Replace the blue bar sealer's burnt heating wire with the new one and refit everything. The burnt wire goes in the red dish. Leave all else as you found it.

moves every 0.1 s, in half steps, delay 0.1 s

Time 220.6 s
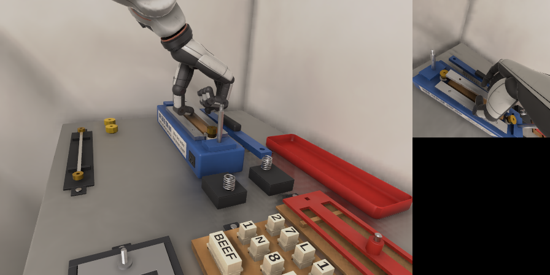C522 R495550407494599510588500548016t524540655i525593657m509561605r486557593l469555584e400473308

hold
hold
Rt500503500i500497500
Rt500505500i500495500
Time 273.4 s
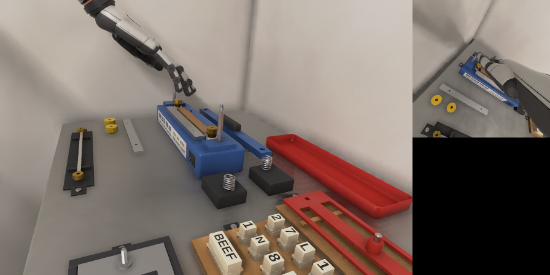C522 R454538412492600497592509539042t586644606i537701640m506714648r475698647l443662633e389471302

Rt494489515i502483516m500423532r502459523l501491506
Rt484481523i503465527m501363495r506390510l511441516
Rt472475522i503470521m501369436r509364453l524394484
Rt465480515i501473515m500426418r508406416l523407444
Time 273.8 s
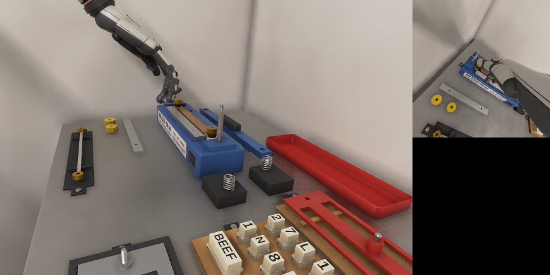C522 R454538412492600497592509539000t582627625i540676662m508596668r480613670l448624648e389471302

Rt468491505r503471429l520456436
Rt478493499i500492504m501499486l506495462
Rt482495499m501501492l500502490
R498500500t494490493m500502493r500501497l501500497
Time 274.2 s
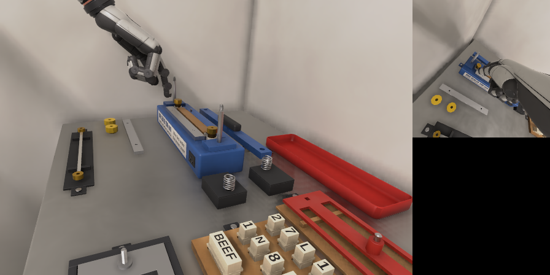C522 R454538412492600497592509539000t547629639i541657672m508555597r486553585l469552581e389471302

R493508513l500500497
R489520525t499494500l500500497
R489534531
R489542525
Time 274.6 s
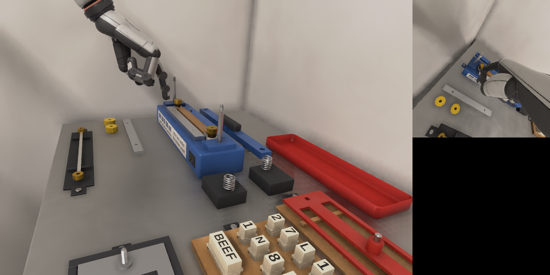C522 R452542416492600497592509539000t547612634i541656672m507557590r486554583l468553578e390472304

R493536513l501500499
R498524502
R500510498
hold
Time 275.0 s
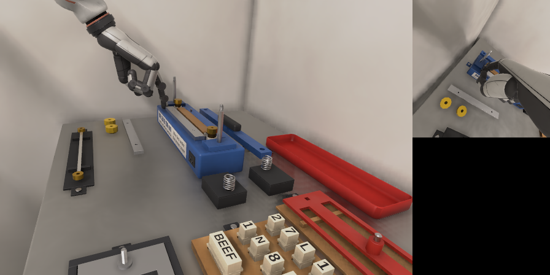C522 R451549419492600497592509539000t547611635i541656672m507557590r486554583l469553577e391472307

hold
hold
hold
hold
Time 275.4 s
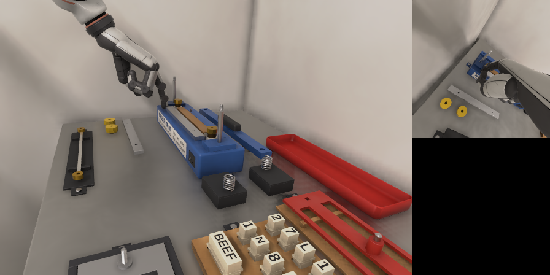C522 R451549419492600497592508539000t547611635i541656672m507557590r486554583l469553577e391472307

hold
R502500496
R504500496
R508500497
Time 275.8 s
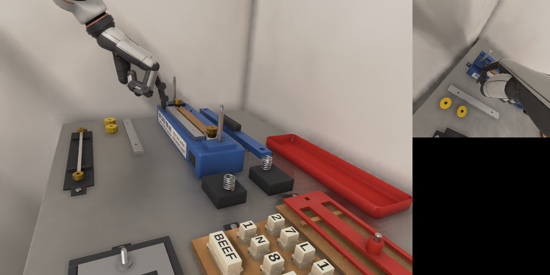C522 R451549419492600497592508539000t547611635i541656672m507557590r486554583l469553577e390472307

R510500497i499500499
R509500495
R505500490
R505500488i499499500
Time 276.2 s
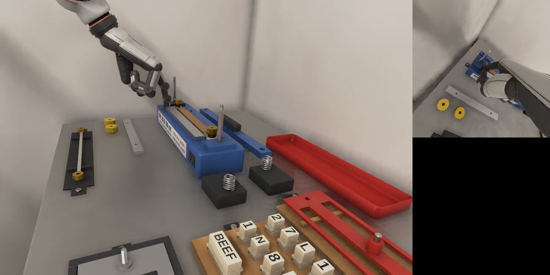C522 R453549419492600497592508539000t547611635i541656671m507557590r486554583l469553577e391472307

R505500488i499498501
R503500490i498497501
Ri497497502
Ri496497502
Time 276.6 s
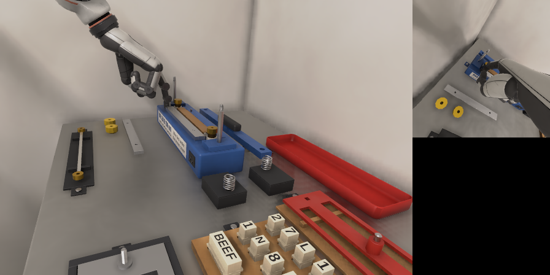C522 R453549417492600497591508540000t547611635i543656671m507557590r486554583l469553577e391472306

Ri495497502
Ri495498501
hold
Ri494498501
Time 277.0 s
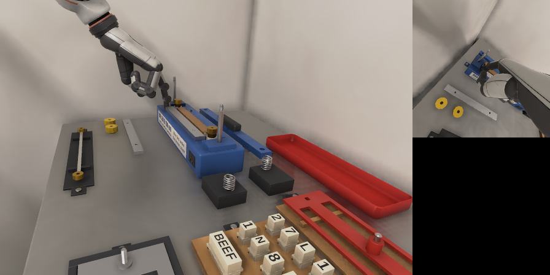C522 R453549418492600497591508540000t547611635i543656672m507557590r486554583l469553577e390472306

hold
hold
R503500490
R505500488498504500500i494497501
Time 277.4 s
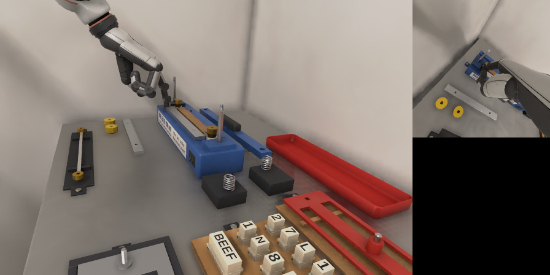C522 R453549418492600497591508541000t547611635i542656672m507557590r486554583l469553577e390472306

R503500492492504497500
R503498494486506497500
R502498496482506494500i492497502
R500498496482506494500
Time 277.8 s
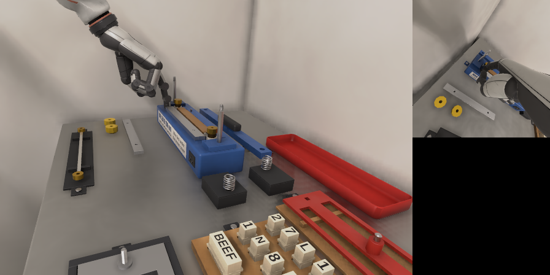C522 R453548417495599491591508541000t547611635i543656672m507557590r486554583l469553577e391472308

R500498496482506494500
R500498496484508494500
R503496494490508497500i491498501
R505494492494506499500i491498500
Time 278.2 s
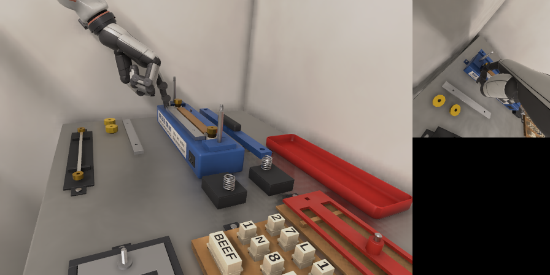C522 R453548418500598481591508540000t547611635i542657673m507557590r486554583l469553577e392473313

R505492490
R505490490i491498500
R503488490i490497501
R503488492i490496501
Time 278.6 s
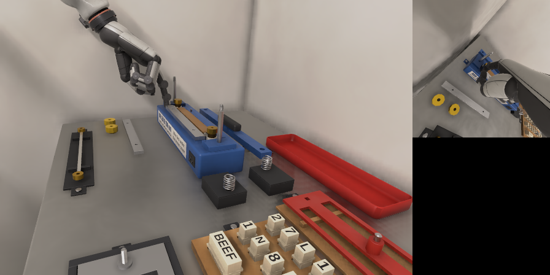C522 R453546418499598480591509541000t547611635i542657672m507557590r486554583l469553577e392474314

hold
R505496490i490496502
Ri491497502
hold
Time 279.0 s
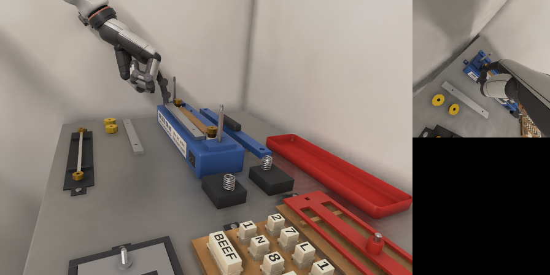C522 R453545418499598480591509541000t547611635i541656672m507557590r486554583l469553577e392474314

hold
R505492490
R505488490i490498500
R505484490
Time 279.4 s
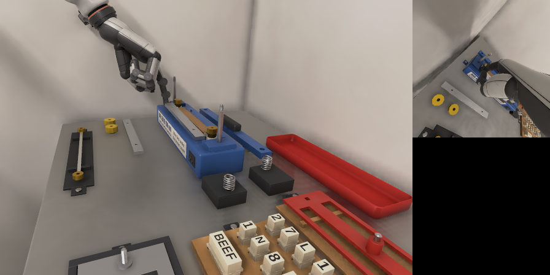C522 R453544418499598480591509541000t547611635i541655673m507557590r486554583l469553577e392474314

R505484488
R505484488
R505486488
R505486490i491498501
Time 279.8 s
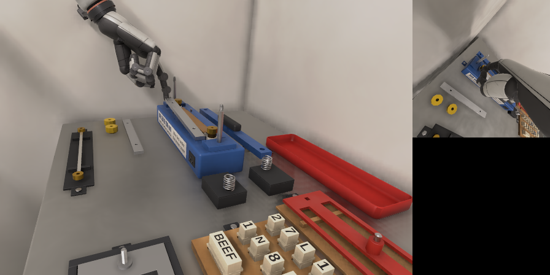C522 R453541418499598480591509541000t547611635i540656672m507557590r486554583l469553577e392474314

R505486490
R509490493
R515496493i492497501
R517500496
